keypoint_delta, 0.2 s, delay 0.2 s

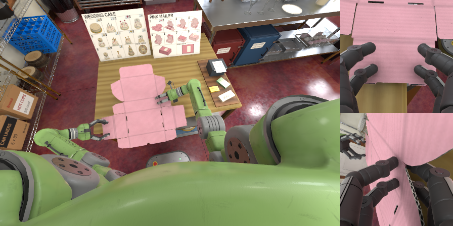R -84 688 410, -89 44 -13, 29 76 58, 0, tips 18 -3 144, 18 9 146, -18 13 142, -18 -3 144. L -408 718 220, 62 69 37, 18 34 -92, 59, tips 18 37 147, 18 -37 147, -18 -37 147, -18 37 147. Base. Camera 1520, 0 91 42, 100 0 0

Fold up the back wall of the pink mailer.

R506513479493490524490481533t500524483i500458468m500477489r500535472 L496502525510491451507526468i500500500m500498500r500507501 B500500500
